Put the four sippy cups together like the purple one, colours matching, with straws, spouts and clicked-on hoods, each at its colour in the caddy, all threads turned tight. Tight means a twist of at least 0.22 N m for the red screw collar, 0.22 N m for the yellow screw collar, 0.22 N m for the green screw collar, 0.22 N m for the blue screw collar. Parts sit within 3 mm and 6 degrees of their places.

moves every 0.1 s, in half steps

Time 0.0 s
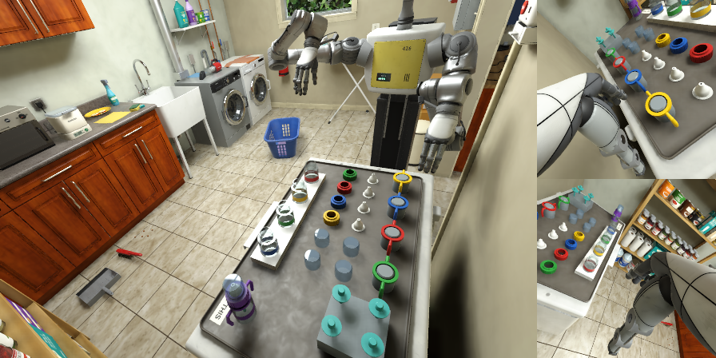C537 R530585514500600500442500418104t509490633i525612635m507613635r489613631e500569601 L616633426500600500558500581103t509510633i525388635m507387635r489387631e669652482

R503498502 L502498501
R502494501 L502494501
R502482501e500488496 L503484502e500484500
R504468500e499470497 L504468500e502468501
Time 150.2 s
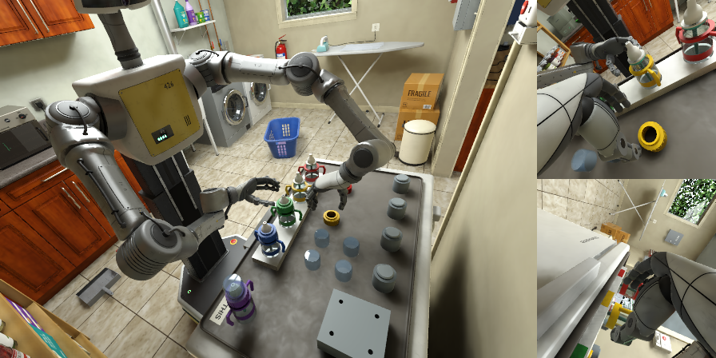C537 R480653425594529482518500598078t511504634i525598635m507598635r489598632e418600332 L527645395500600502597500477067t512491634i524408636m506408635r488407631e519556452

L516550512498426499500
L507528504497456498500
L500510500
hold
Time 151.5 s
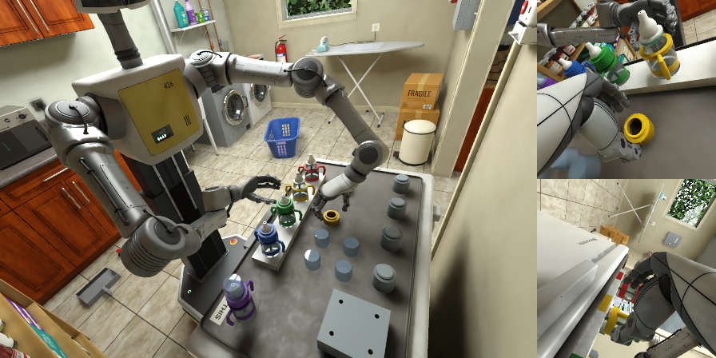C537 R481653427594529484517500599078t511504634i525598635m507598635r489598632e419600333 L529652396500600500599500512067t512491634i524408636m506408635r488407631e521561461

R498498487500502500500 L495498485 B498502504
R499498476500504500500 L493498470500502500500 B495505507
R498498468500504500500 L492498460500506500500 B493507511
R498498461500506500500 L490498451500506500500 B491508514
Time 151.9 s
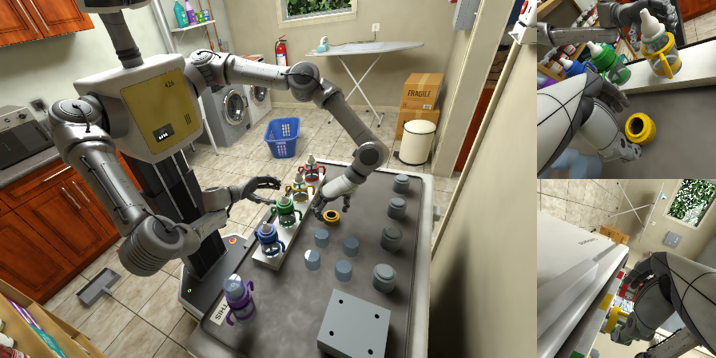C537 R481653426594529484517500599078t511504634i525598635m507598635r489598632e419599333 L529652395500600501599500512067t512491634i524408636m506408635r488407631e518563460

R497498456500506500500e485482472 L489496446500506500500 B490509516
R498500454500506500500 L490498444498506499500 B490509515
R499498460500506500500 L491498450498506499500 B491508514
R499498467500506500500 L492498460 B493506511
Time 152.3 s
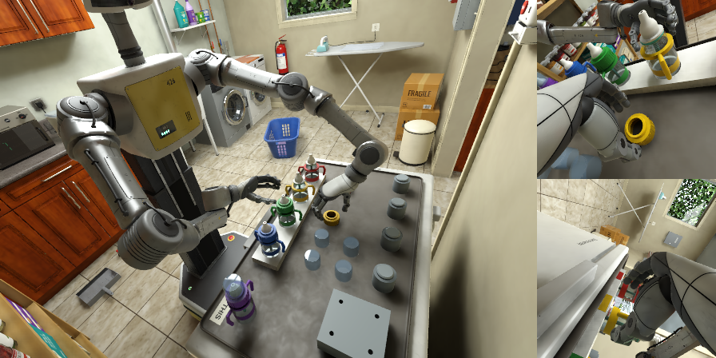C537 R481653427594529484517500599078t511504634i525598635m507598635r489598632e419596335 L529652396499600500599501512067t512491634i524408636m506408635r488407631e509570458

R498498477 L493498474501502498500 B495504508
L495498490501502498500
R498500499
hold
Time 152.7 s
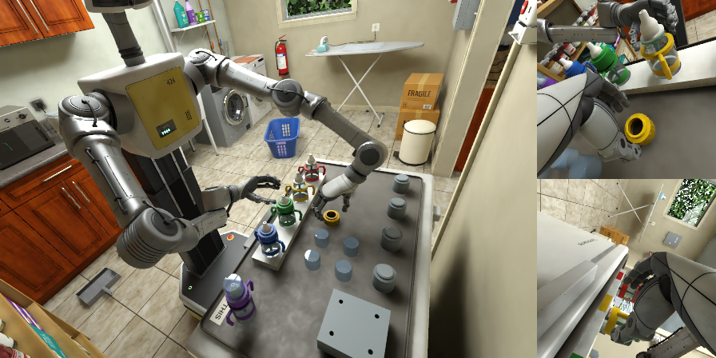C537 R481653427594529484517500599078t511504634i525598635m507598635r489598632e419595335 L529652395500600500599500512067t512491634i524408636m506408635r488407631e504574456

hold
hold
hold
hold
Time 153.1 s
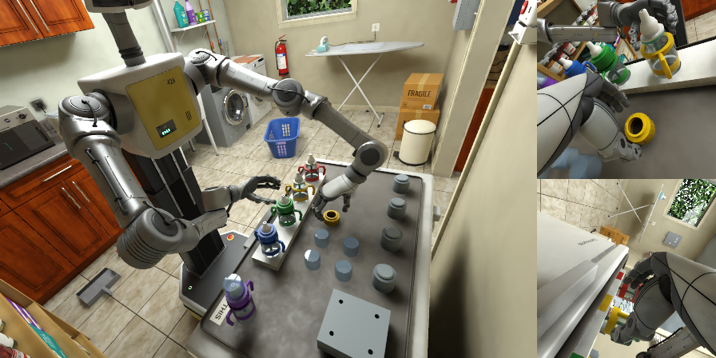C537 R481653427594529484517500599078t511504634i525598635m507598635r489598632e419596335 L529652395500600500599500512067t512491634i524408636m506408635r488407631e505573456

hold
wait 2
Le497498493
hold
Le498488492
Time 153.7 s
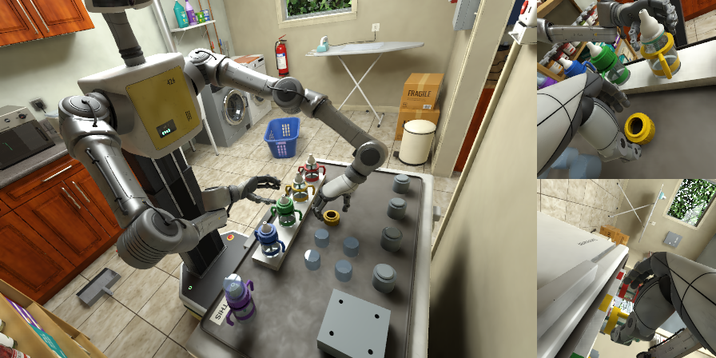C537 R481653427594529484517500599078t511504634i525598635m507598635r489598632e419596335 L529652395500600500599500512067t512491634i524408636m506408635r488407631e505572456

Le499486490
Le497484489
hold
hold
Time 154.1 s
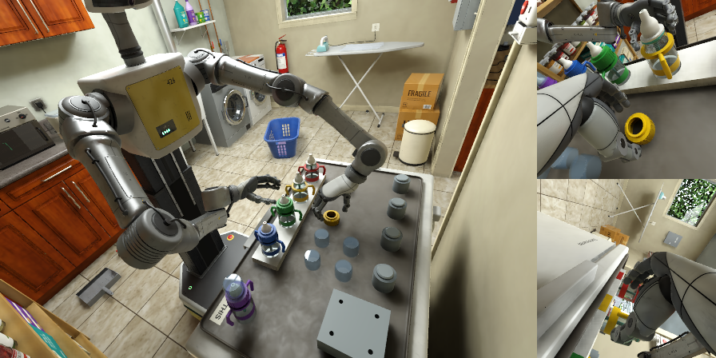C537 R481653427594529484517500599078t511504634i525598635m507598635r489598632e419596335 L529652395500600501599500512067t512491634i524408636m506408635r488407631e506567454

hold
hold
L495498508500472500500
L492498509500442500500
